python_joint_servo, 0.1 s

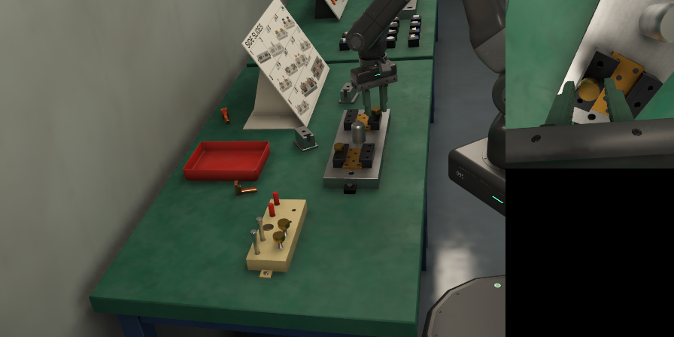R joints 53 30 108 0 41 44, 235 -338 73, 0 0 -100, 99 -11 0, 33. Torso joints 472. Base. Camera 1015 976 830, -26 -82 -51, -91 38 -15
arm.servo_j([0.920, 0.525, 1.891, 0.003, 0.724, 0.760])
arm.gripper.move(0.033)
torso.move(0.472)
base.move(0.000, 0.000, 0.000)

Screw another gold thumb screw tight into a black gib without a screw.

arm.servo_j([0.921, 0.526, 1.889, 0.003, 0.727, 0.244])
